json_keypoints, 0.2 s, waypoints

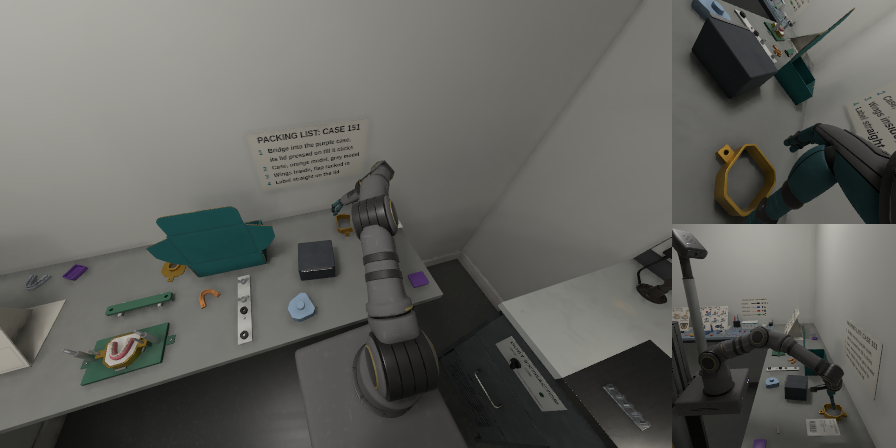R 589 -106 83, 16 -3 -99, 20 98 1, 81, tips 12 -11 103, 18 89 104, 3 90 105. Base. Camera 15 132 705, 63 -21 -74, -32 -95 0
{"arm": {"points": [570.5, -102.5, 201.2, 579.2, -155.0, 82.5, 599.4, -56.4, 83.0], "thumb": [12.3, -10.9, 103.1], "index": [17.7, 88.8, 104.3], "middle": [3.1, 89.5, 105.3]}, "base": [0.0, 0.0, 0.000]}

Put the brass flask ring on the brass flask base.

{"arm": {"points": [572.5, -104.0, 189.9, 582.0, -156.8, 71.4, 602.6, -58.3, 71.8], "thumb": [12.3, -11.1, 103.7], "index": [17.6, 88.5, 104.5], "middle": [3.2, 89.7, 105.2]}, "base": [0.0, -0.6, 0.000]}
